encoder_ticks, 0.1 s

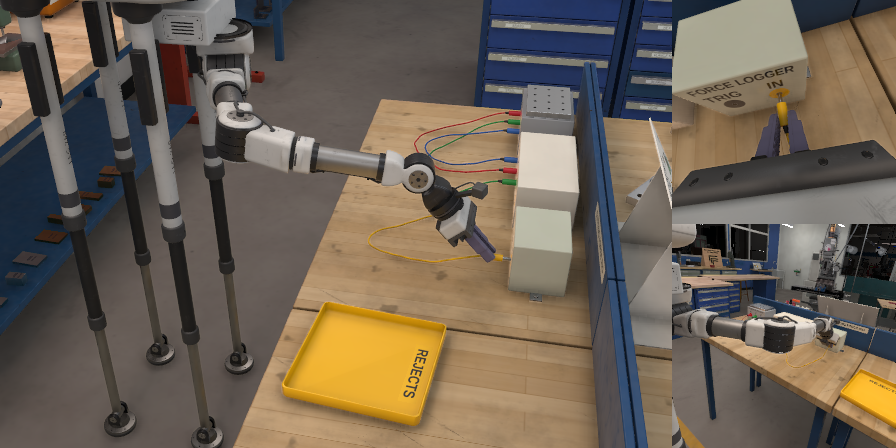R joints 74 92 -98 80 -95 41 12, 882 -342 60, 67 -3 -74, -4 -100 0, 12. Torso joints 646. Base. Camera 845 -1646 971, -17 82 -55, 98 20 -1
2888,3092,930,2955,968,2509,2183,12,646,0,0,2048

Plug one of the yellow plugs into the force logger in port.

2861,3086,934,2916,976,2510,2167,0,646,0,0,2048
